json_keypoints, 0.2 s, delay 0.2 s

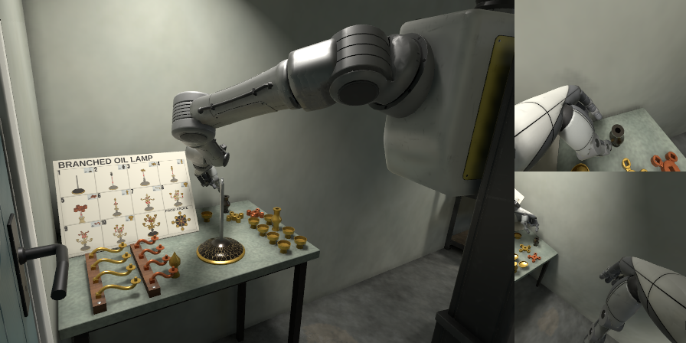R 586 -205 485, 0 -6 -100, 96 28 -2, 104, tips 9 -10 133, 25 112 135, 7 113 135, -11 113 131. L 790 341 114, 5 -50 -87, -96 -25 9, 27, tips 14 -21 134, 16 -80 135, 7 -47 80, -11 -43 71. Base. Camera -397 569 543, 91 -30 -28, -30 -95 5
{"right": {"points": [586.2, -197.3, 604.4, 527.1, -222.1, 485.6, 645.9, -187.9, 483.7], "thumb": [8.8, -10.0, 133.1], "index": [24.9, 112.3, 134.9], "middle": [6.5, 112.7, 135.3], "ring": [-11.4, 113.1, 131.3]}, "left": {"points": [783.4, 400.3, 218.2, 767.4, 334.6, 116.3, 812.4, 346.5, 112.3], "thumb": [13.7, -20.8, 134.0], "index": [16.2, -80.4, 135.3], "middle": [6.5, -46.8, 80.4], "ring": [-10.8, -43.0, 71.3]}, "base": [0.0, 0.0, 0.000]}

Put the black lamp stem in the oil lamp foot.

{"right": {"points": [586.2, -197.6, 604.4, 527.0, -222.4, 485.6, 645.9, -188.1, 483.6], "ring": [-11.4, 113.0, 131.4]}, "left": {"points": [786.2, 405.2, 194.7, 772.6, 336.3, 94.6, 818.1, 348.4, 91.2], "thumb": [13.5, -20.6, 134.0], "index": [15.6, -81.0, 135.4], "middle": [6.9, -46.9, 80.4], "ring": [-10.9, -43.0, 71.4]}, "base": [-0.2, -0.1, 0.000]}
